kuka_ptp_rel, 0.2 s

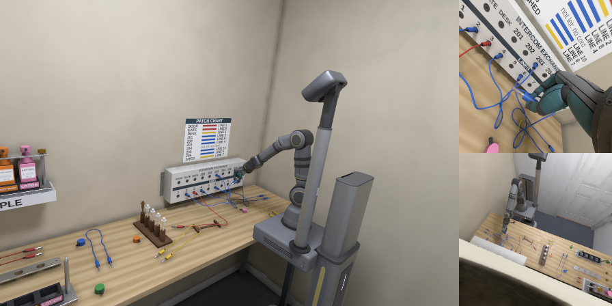R joints -20 5 -20 129 86 -3 -85, 501 -7 202, 17 -6 -98, 98 -6 18, 3, tips 12 29 104, 13 51 106, 6 38 53. Torso joints 577. Base. Camera -510 1081 777, 69 -68 -26, -68 -73 11

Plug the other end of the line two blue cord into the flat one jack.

PTP_REL {A1 -2.97, A2 -0.35, A3 1.26, A4 -2.75, A5 8.72, A6 -10.47, A7 3.61}
GRIP(0.0)
